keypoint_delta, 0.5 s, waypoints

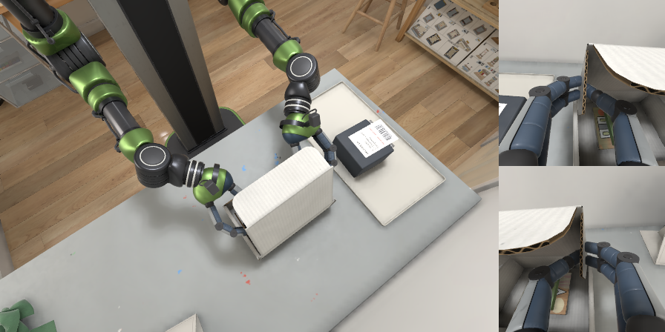R -43 558 86, 59 36 -72, -77 0 -64, 0, tips 0 -4 142, 12 10 144, -12 10 144. L 140 556 211, 45 36 -81, -87 0 -49, 0, tips 0 7 143, 12 -6 145, -12 -7 144. Base. Camera 1497, -6 92 38, 100 6 0

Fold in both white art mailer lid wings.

R468568518529449512532449508t500519488i500477490m500487494 L495568537477450477479450472t500479487i500523488m500514493 B500500500
